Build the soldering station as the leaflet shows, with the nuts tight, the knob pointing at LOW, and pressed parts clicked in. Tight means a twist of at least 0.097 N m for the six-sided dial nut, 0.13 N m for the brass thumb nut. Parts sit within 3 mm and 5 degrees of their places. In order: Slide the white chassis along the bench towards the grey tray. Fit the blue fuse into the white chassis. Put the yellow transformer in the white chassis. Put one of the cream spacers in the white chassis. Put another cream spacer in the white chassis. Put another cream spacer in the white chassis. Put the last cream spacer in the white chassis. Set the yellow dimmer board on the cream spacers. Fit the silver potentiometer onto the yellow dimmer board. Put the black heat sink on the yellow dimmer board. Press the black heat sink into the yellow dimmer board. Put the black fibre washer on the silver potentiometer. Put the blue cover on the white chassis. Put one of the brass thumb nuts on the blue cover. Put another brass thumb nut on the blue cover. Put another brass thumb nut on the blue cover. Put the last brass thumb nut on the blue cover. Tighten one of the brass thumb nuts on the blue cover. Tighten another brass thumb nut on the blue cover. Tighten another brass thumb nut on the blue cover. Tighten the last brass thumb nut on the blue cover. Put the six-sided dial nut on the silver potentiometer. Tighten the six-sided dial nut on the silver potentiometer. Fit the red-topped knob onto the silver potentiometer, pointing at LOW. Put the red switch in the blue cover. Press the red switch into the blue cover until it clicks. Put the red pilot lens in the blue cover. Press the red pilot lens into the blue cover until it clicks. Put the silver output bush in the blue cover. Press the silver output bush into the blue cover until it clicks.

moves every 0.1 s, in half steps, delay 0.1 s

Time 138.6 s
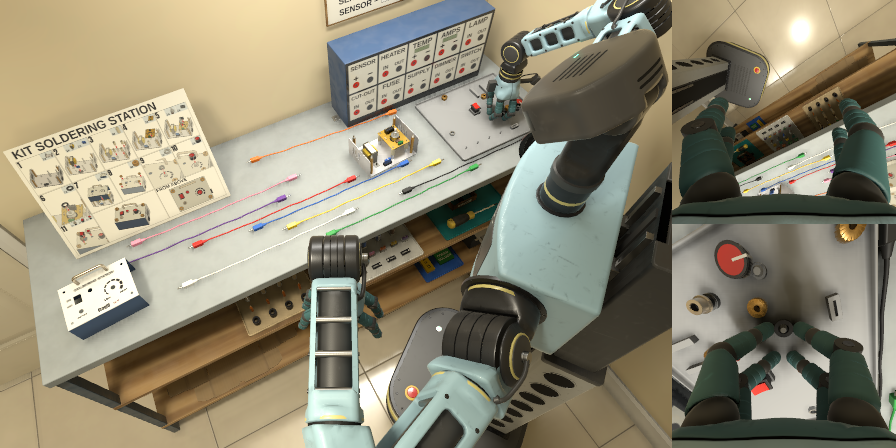C557 R607739496500600500510500400018t518483631i519517631m481510631r481489631e640633449 L493689320499600500401499513112t519566631i519434631m481434631r481566631e500641244

Rm500495500r500505500
Rr500505500
Rt500503499i500495498m500496498r500503498
Rt500507497i500489496m500490495r500508495
Rt500510497i500485495m500486493r500512494
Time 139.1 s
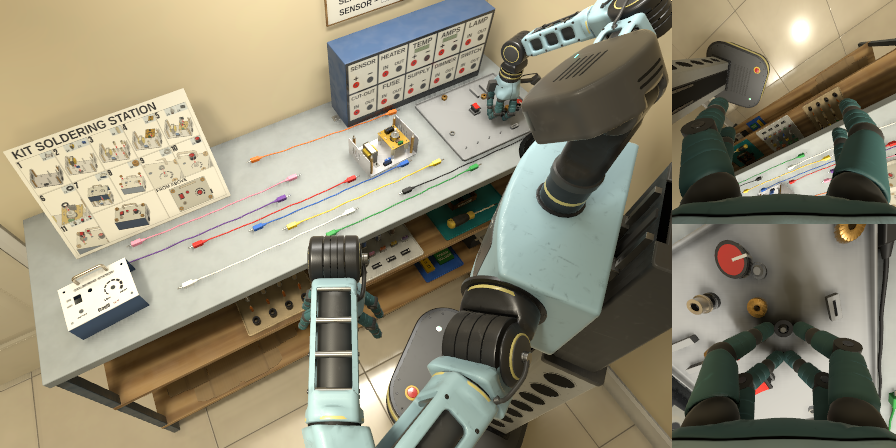C557 R607738496500600500510500400018t518483631i519517631m481506632r481493631e640633449 L493689319499600500401499513112t519566631i519434631m481434631r481566631e500641244

Rt500508497i500489496m500489494r500510495
Rt500505499i500491497m500492496r500508497
Rm500492496
Rt500506498m500491496
Rr500509496
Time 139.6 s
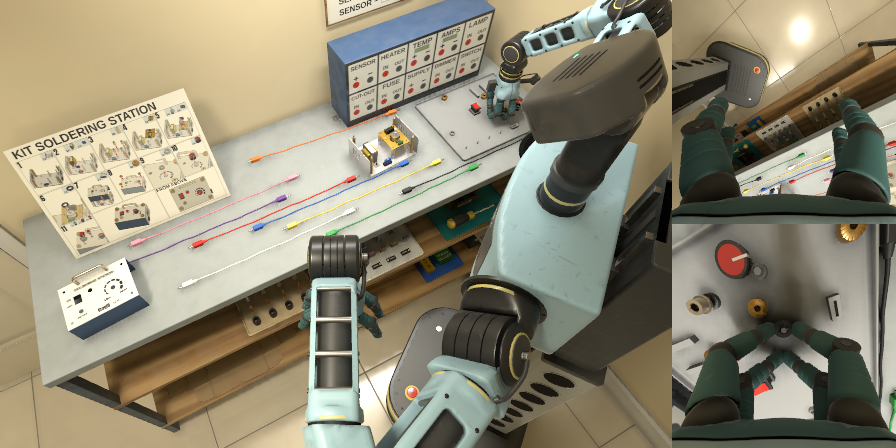C557 R607739496500600500510500400014t518484631i519515631m481505631r481493631e640633449 L493689320499600500401499513112t519566631i519434631m481434631r481566631e500641244

hold
Ri500490497
R501496498i500490496m500490495r500510495
R501482498t500507498i500489496
R501464498
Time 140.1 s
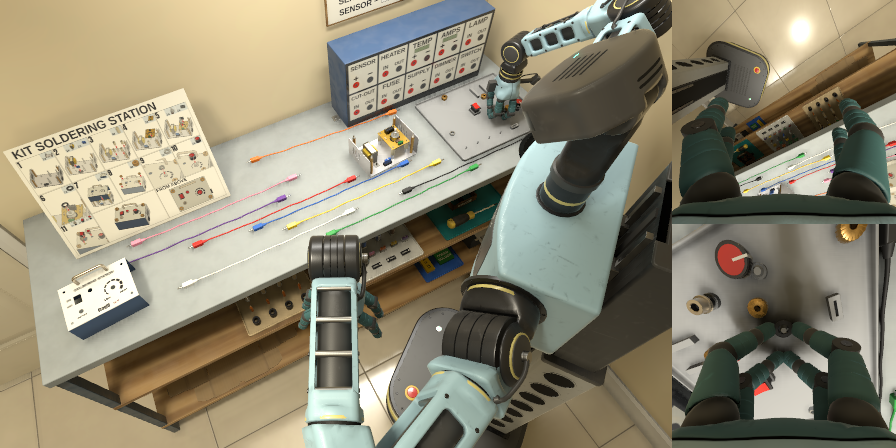C557 R607739496500600500510500400014t518485630i519515631m481505631r481493631e640633449 L493689320499600500401499513112t519566631i519434631m481434631r481566631e500641244

R495442497m500489495r500510495
R484430492500502500500
R461434483500504500500
R436448474500508500500t500508497i500487495m500488494r500512495
R405464464500510500500e481490512
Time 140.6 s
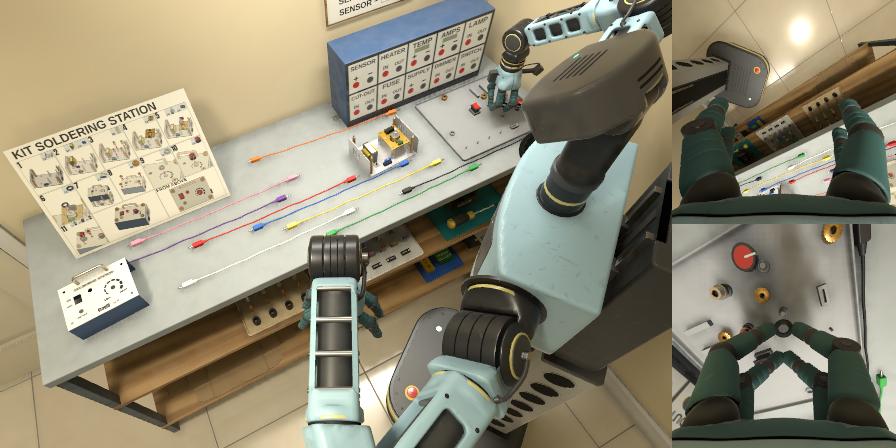C557 R605729495500600500509500400014t518485631i519515631m481505631r481493630e642628446 L493689320499600500401499513112t519566631i519434631m481434631r481566631e500641244

R379472456500512500500
R356476448499514502500
R341476441499516502500
R329474438499516502500
R324472435499518502500
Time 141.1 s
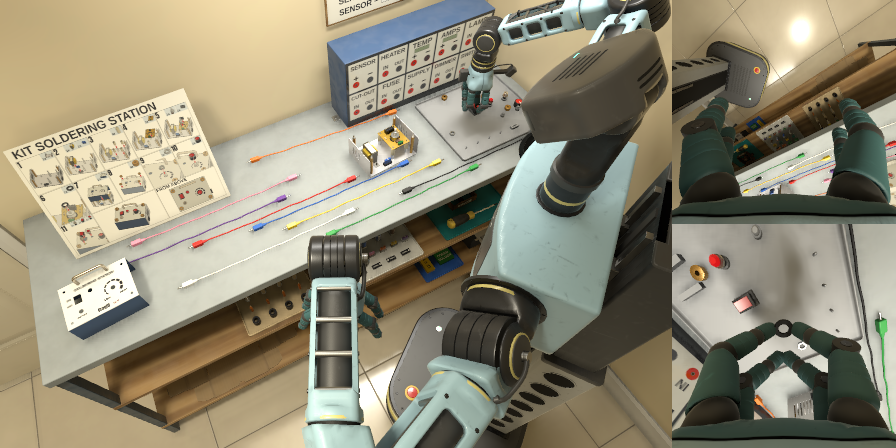C557 R581723487501600500501500400014t518485630i519515631m481505631r481494631e637630451 L493689320499600500401499513112t519566631i519434631m481434631r481566631e500641244

R324472435501518503500
R329472438501520503500
R339474445501520503500e380714538
R351476448501518503500
R368478451502514501500
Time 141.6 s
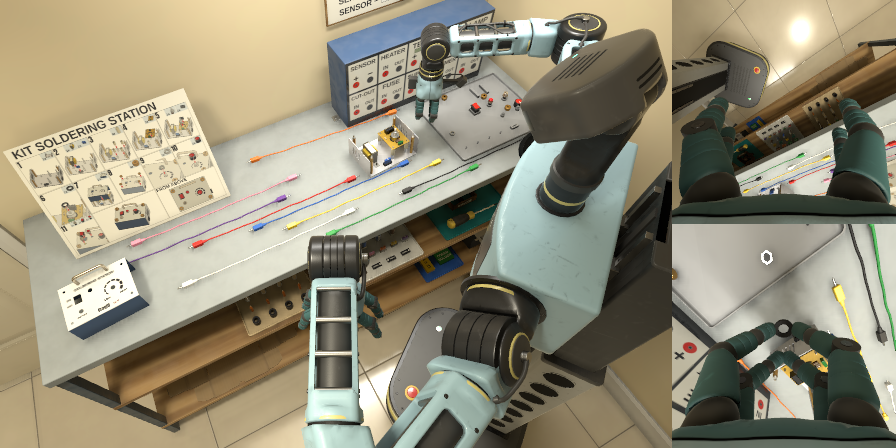C557 R546718475501600500489500401014t518485630i519515631m481505631r481494631e622661464 L493689320499600500401499513112t519566631i519434631m481434631r481566631e500641244

R388482456502510501500
R420494466502508501500e412534497
R450506478e447512498
R474510489e474500500
hold
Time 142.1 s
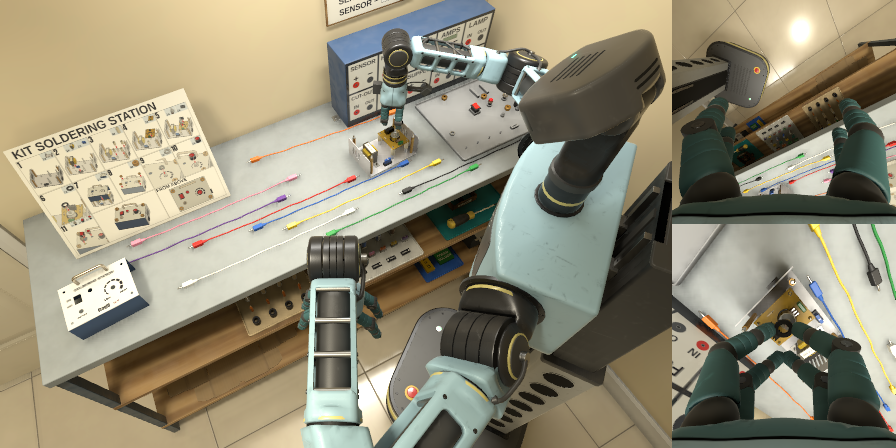C557 R526715468501600500481500402014t518485630i519515631m481505631r481494631e600678464 L492689319499600500401499513112t519566631i519434631m481434631r481566631e500641244

hold
hold
hold
hold
R503502499
R503506499498500499500
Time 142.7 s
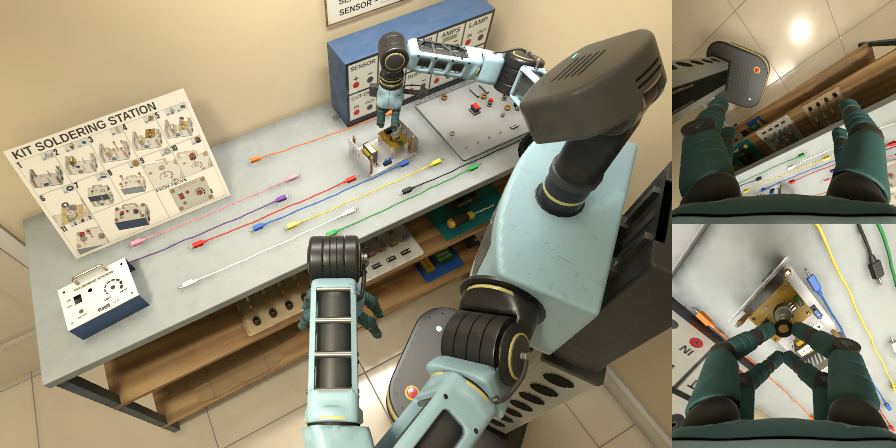C557 R524716467500600500481500402014t518485630i519515631m481505631r481494631e599678464 L493689319499600500401499513112t519566631i519434631m481434631r481566631e500641244

R503510499498500496500
R501514498496500495500
R500514500
R500512500499500497500
R500510500
